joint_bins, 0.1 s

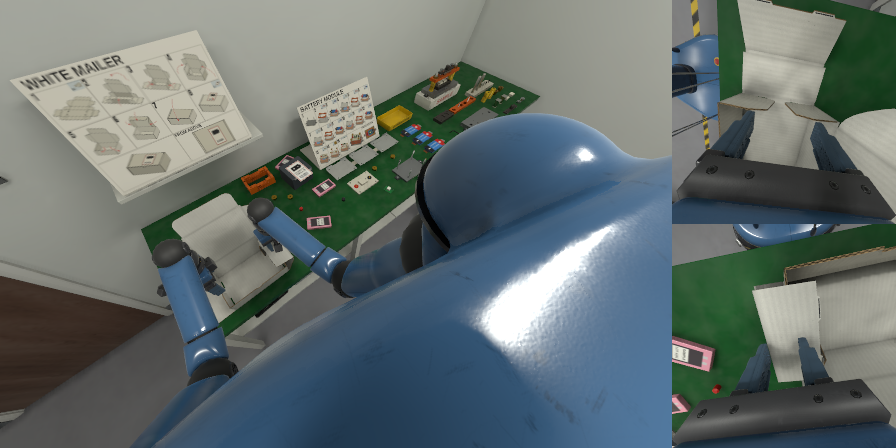R joints -15 14 92 1 -104 14, 507 -100 89, 3 2 -100, -1 100 2, 40. L joints -10 15 93 0 -109 -79, 510 137 104, -3 0 -100, 100 1 -3, 79. Torso joints 722. Base. Camera 81 -43 852, 39 -32 -86, -63 -77 0

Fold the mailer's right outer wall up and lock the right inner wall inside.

128 128 128 128 128 128 109 129 128 128 128 128 127 225 128 128 128 128
